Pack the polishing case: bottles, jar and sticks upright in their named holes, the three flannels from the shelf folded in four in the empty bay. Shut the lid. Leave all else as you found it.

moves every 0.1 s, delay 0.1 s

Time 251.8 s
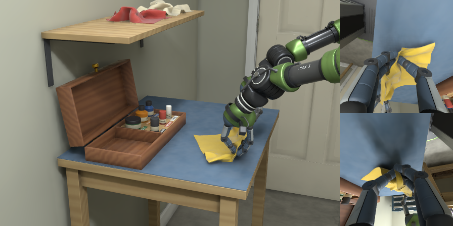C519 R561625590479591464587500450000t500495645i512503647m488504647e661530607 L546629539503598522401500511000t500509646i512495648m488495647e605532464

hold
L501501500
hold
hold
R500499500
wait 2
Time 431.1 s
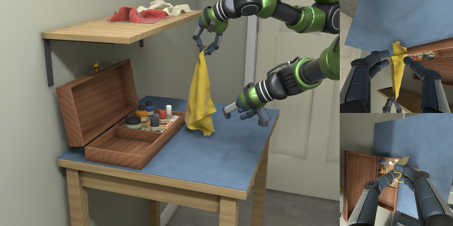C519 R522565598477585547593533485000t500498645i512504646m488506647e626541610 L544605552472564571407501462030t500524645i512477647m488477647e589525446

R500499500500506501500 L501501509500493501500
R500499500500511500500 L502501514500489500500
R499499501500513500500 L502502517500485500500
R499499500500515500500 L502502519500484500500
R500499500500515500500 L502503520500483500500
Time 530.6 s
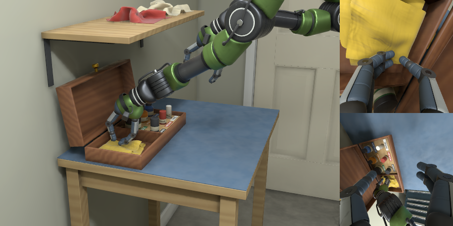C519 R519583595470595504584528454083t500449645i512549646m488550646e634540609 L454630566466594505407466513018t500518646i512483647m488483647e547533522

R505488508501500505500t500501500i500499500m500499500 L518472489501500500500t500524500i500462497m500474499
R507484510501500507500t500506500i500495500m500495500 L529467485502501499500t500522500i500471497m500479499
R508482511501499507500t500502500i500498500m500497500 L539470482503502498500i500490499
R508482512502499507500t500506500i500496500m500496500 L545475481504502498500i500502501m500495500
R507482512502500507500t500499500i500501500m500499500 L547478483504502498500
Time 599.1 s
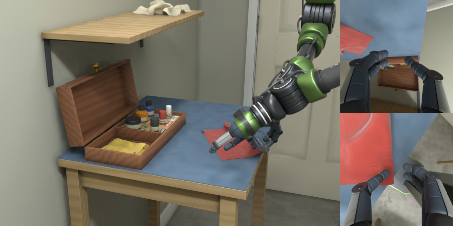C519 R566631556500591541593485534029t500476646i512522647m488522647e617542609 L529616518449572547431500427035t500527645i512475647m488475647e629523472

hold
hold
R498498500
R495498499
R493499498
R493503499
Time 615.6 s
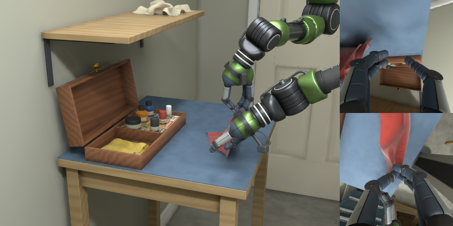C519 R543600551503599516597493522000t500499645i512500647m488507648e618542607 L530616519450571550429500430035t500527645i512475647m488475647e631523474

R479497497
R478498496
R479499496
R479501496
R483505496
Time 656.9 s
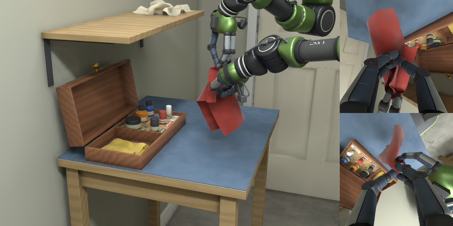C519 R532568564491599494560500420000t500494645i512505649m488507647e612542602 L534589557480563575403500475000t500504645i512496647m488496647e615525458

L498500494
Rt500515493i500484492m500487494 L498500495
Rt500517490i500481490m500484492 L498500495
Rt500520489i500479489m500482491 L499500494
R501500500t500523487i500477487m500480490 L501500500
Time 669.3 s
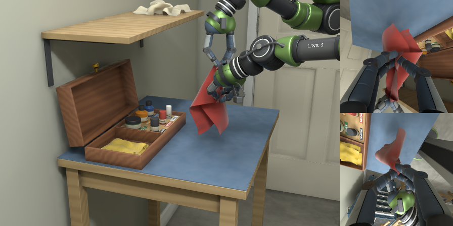C519 R532569565501599489599500510000t500494645i512504649m488507647e623541608 L532591555485570570402500480000t500508647i512494648m488494649e618526464

Lt500473484i500521488m500523487
Lt500470481i500524486m500526485
Lt500472482i500522487m500525486
hold
Li500521488
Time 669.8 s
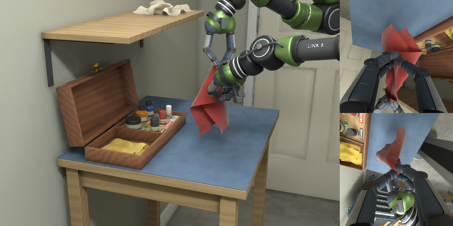C519 R532569565501599489599500510000t500494645i512504649m488507647e623541608 L532591555485570570402500480000t500505645i512497646m488495647e618526464

hold
hold
hold
hold
hold
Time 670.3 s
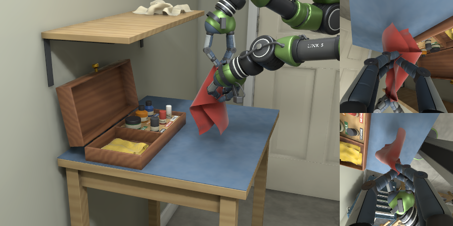C519 R532569565501599489599500510000t500494645i512504649m488507647e623541608 L532591555485570570402500480000t500505645i512497646m488496647e618526464

hold
hold
hold
hold
hold
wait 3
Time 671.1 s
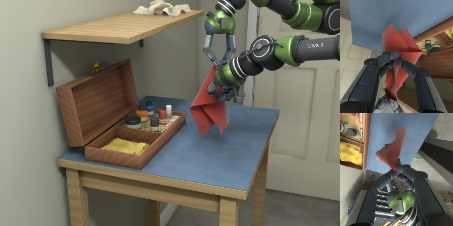C519 R532569565501599489599500510000t500494645i512504649m488507647e623541608 L532591555485570570402500480000t500505645i512497646m488496647e618526464

hold
R502500504498502500500 L500497499498501498500
R503501507496504500500 L501494499497502496500
R505503511493506501500 L501490499495504494500
R507504514491507501500 L502488499494505492500
R508504515490508501500 L501485500493506491500
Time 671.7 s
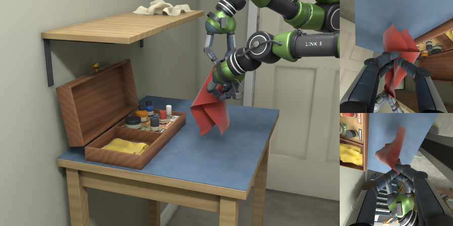C519 R533570568499598482600501504000t500494645i512504649m488507647e628541609 L533589554492574567402505483000t500505645i512498646m488496647e619527467

R507504515490509501500 L502484500492507491500
R506504513490509500500 L502482500491507493500
R506504512490510500500 L502480500490506495500
R506503510491510499500 L502479501488505497500
R506503509491510499500 L502478502487504500500
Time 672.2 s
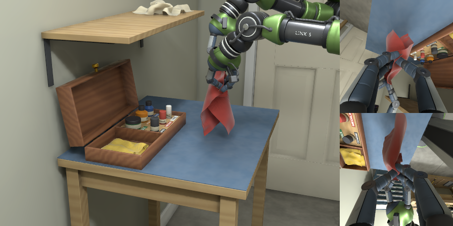C519 R536571573496595468599501490000t500494645i512505649m488507647e637539609 L534581554506582556401513491000t500505645i512498646m488495647e616530471

R506503508492510498500 L503477503487504501500
R505503508492510498500 L503477503487503502500
R505502507492510498500 L502479502488503502500
R505502507493509499500 L502481502489503502500
R504502506494508499500 L502484502491503501500
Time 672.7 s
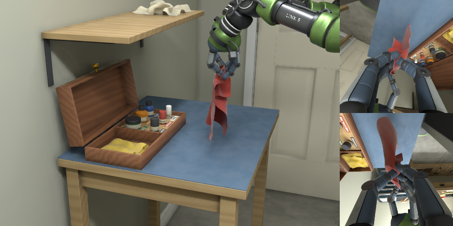C519 R538572576493590457597496475000t500494645i512505649m488507647e643537608 L534572554506592540401509493000t500504645i512498646m488495648e606534471

R503502505495506499500 L502487502493502501500
L501492501
hold
R501500500
Rt500516492i500483491m500485493
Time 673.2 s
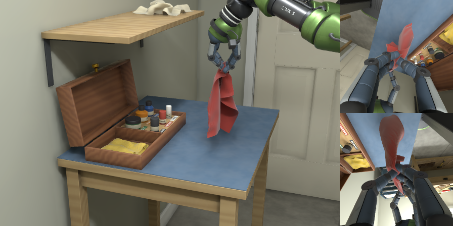C519 R538573577491588454595494471000t500494645i512505649m488506647e645537607 L535569555506594534400508495000t500504645i512498646m488495648e602535472

Rt500518490i500481490m500483492 L501499499
Rt500521488i500478488m500481490
Rt500522487i500477487m500480490
Rt500515491i500485491m500487493
Rt500498498i500502496m500502498
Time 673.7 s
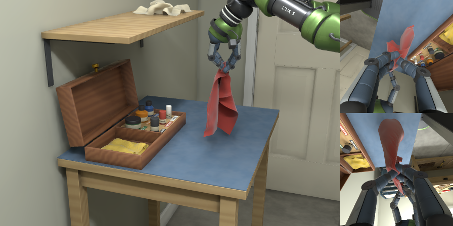C519 R539573577491588454595494471000t500494645i512504648m488506647e645537607 L535569555506594534400508495000t500504645i512498646m488495648e602535472

Rt500485501i500512498m500514500
Rt500482502i500518499m500516500
Rt500483502i500517500m500514501
Rt500493500i500509500m500507500
Rt500499500m500502500
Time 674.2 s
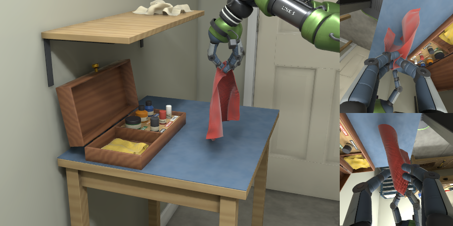C519 R539573577492588454595494470029t500476646i512522646m488522647e645537607 L535569555506594534400508495000t500504645i512498646m488495648e602535472

hold
hold
R504502505499503501500 L500498501498501501500
R508504511499506502500 L500497502496502502500
R513506518498510504500 L500495503494504503500
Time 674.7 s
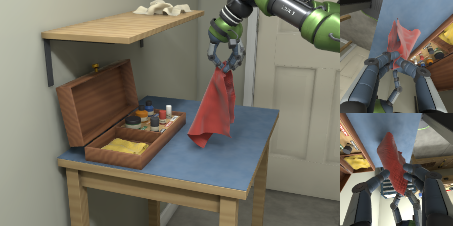C519 R539573579489588453594494468028t500477646i512522646m488522647e647536606 L535569555505595532400507495000t500504645i512498646m488495648e601536472

R516507522497512505500 L500493503492505504500
R518508524497514505500 L500492503491506504500
R517509525497514505500 L500492503491505504500
R517512523497514505500 L500492504490505504500
R515514520497514505500 L499492504490505503500
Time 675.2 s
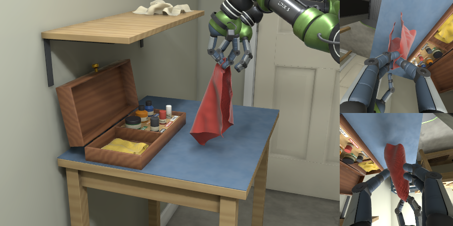C519 R546577589474584453587499450028t500477646i512522646m488522647e661529600 L534566556502598519400502502000t500504644i512499645m488495648e595538476

R514518516496514505500 L499492504490506503500
R513521513496514505500 L499492504490506502500
R512525510496515505500 L500492505491506502500
R511527507496515505500 L500492505490505501500
R510528506496514505500 L500493505490505501500
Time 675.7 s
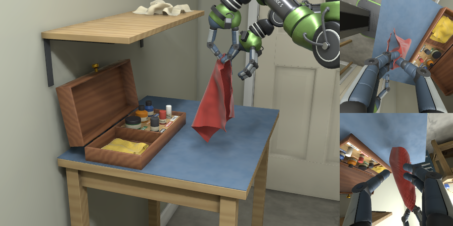C519 R551586594458579455574501432028t500477646i512522646m488522647e670523596 L534562558500600505401499511000t500504644i512499645m488495648e589540483

R510528505496514505500 L500492506490505501500
R511528505496514505500 L500492505490506502500
R511528505496514505500 L500492505490506502500
R510526504496513504500 L500493505491505501500
R509524504496512504500 L500494504492504501500
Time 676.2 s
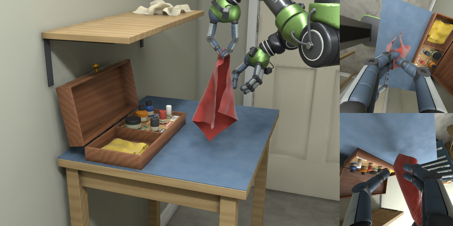C519 R555599597444573461558501419028t500477646i512522646m488522647e674521601 L534559560497599490402499519000t500504644i512499645m488495648e584541491

R507519503497510504500 L500495503493504501500
R504514503498508503500 L500496502495503501500
R502508502499505502500 L500497501497502500500
hold
hold
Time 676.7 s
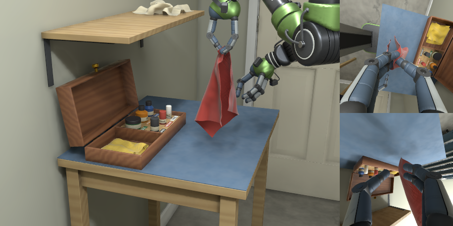C519 R557605598438570464550500413028t500477646i512522646m488522647e674521608 L534558561496598483403500523000t500504644i512499645m488495648e582542495

hold
hold
hold
hold
hold
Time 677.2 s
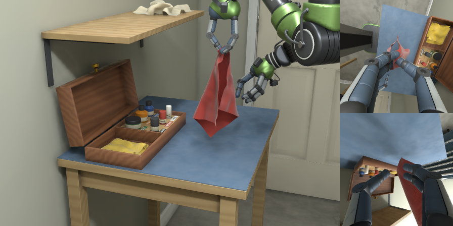C519 R557605598438570465549500413028t500477646i512522646m488522647e674521608 L534558561496598483403500523000t500504644i512499645m488495648e582542495

hold
hold
hold
hold
hold
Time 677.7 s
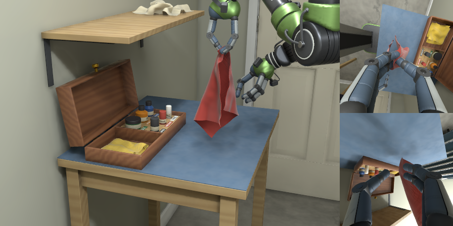C519 R557605598438570465549500413028t500477646i512522646m488522647e674521608 L534558561496598483403500523000t500504644i512499645m488495648e582542495

hold
hold
hold
hold
hold
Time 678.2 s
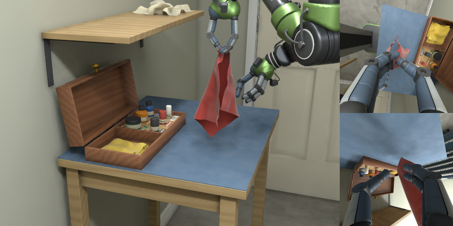C519 R557605598438570465549500413028t500477646i512522646m488522647e674521608 L534558561496598483403500523000t500504644i512499645m488495648e582542495

hold
hold
hold
hold
hold
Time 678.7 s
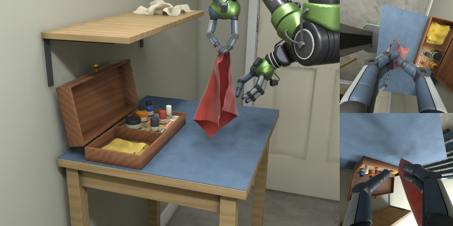C519 R557605598438570465549500413028t500477646i512522646m488522647e674521608 L534558561496598483403500523000t500504644i512499645m488495648e582542495

hold
hold
hold
hold
hold
